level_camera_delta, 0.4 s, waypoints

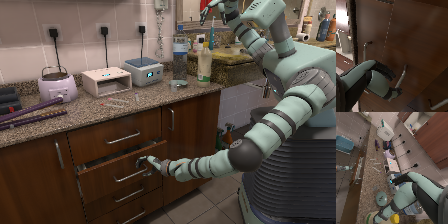R 201 27 1011, 0 100 0, -100 0 9, 81, tips 13 -10 103, 18 89 104, 3 90 105. L -115 602 729, -71 69 10, 55 64 -53, 28, tips 13 -19 104, 18 -59 105, 4 -59 105. Camera 673, 0 41 91, 100 1 0

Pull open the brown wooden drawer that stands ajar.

R500500500500500500500 L488514504500500500487t500495500i500510500m500508500
